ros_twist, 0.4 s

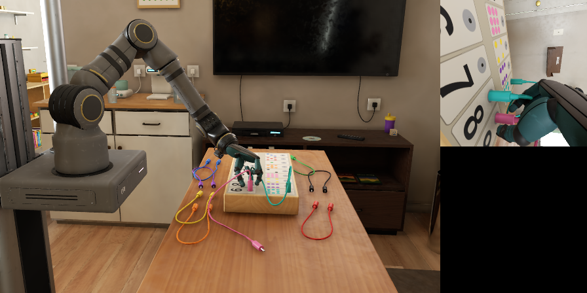R 483 104 77, 10 -64 -76, 99 -4 16, 15, tips 13 20 104, 13 59 105, 5 36 59. Base. Camera 503 -956 465, -9 96 -26, 100 10 0

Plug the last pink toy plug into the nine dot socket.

twist: {linear: {x: -0.007, y: 0.036, z: 0.074}, angular: {x: 0.27, y: 0.00, z: -0.05}}
gripper: {position: 0.016}
thumb: {thumb_x: -0.002, thumb_y: 0.005, thumb_z: 0.001}
index: {index_x: 0.001, index_y: -0.006, index_z: 0.002}
middle: {middle_x: 0.000, middle_y: 0.000, middle_z: 0.008}
cmd_vel: {linear: {x: 0.000, y: 0.000}, angular: {z: 0.000}}
